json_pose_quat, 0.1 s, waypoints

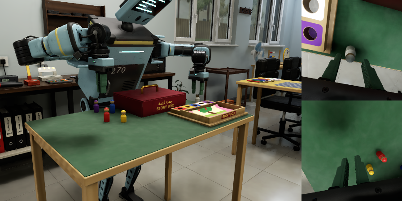R 469 -363 172, 0 1 -100, -100 -1 0, 15. L 401 310 70, -1 0 -100, -100 0 1, 44. Base. Camera 1279 -818 343, -73 64 -23, 65 76 1
{"right": {"position": [0.469, -0.363, 0.172], "rotation": [0.002, -0.711, 0.704, 0.004], "gripper": 0.015}, "left": {"position": [0.401, 0.310, 0.070], "rotation": [0.002, 0.706, -0.709, -0.002], "gripper": 0.044}, "base": [0.000, 0.000, 0.000]}

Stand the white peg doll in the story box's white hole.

{"right": {"position": [0.470, -0.363, 0.172], "rotation": [0.003, -0.711, 0.703, 0.004]}, "left": {"position": [0.401, 0.310, 0.038], "rotation": [0.000, 0.706, -0.709, 0.001]}, "base": [0.000, 0.001, 0.001]}
